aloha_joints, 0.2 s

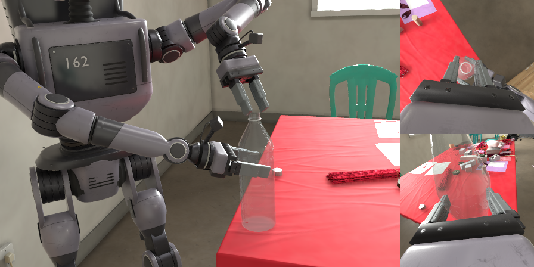R joints 71 -17 -107 48 -117 -5 20, 496 286 166, 32 91 -27, 94 -33 1, 85. L joints -43 125 46 122 -108 59 73, 494 279 312, 62 4 -78, 5 -100 -1, 38. Torso joints 378. Camera 1296 -271 583, -85 42 -32, 46 89 -5
[-0.758, 2.180, 0.811, 2.126, -1.891, 1.023, 1.270, 0.40, 1.246, -0.295, -1.868, 0.836, -2.044, -0.088, 0.347, 0.91, 0.378]

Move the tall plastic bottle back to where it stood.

[-0.769, 2.179, 0.804, 2.127, -1.908, 1.014, 1.279, 0.40, 1.246, -0.297, -1.872, 0.834, -2.044, -0.090, 0.350, 0.88, 0.378]
